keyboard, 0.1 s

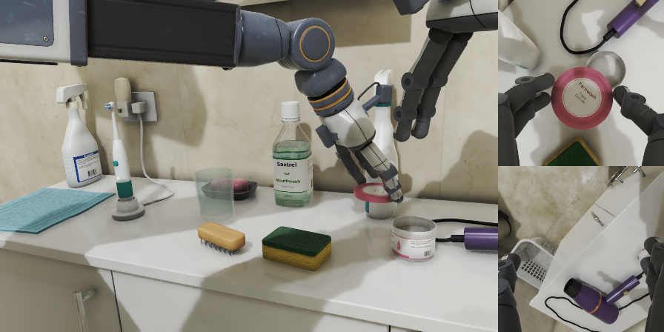R 187 80 346, 0 100 0, -36 0 93, 126, tips 0 -75 146, 12 74 147, -12 74 147. L 187 203 606, 48 86 19, 24 8 -97, 64, tips 0 43 146, 12 -35 146, -12 -41 147. Camera 315, -2 26 97, 100 7 0

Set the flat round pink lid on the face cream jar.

L> d3 r1 s9 x15
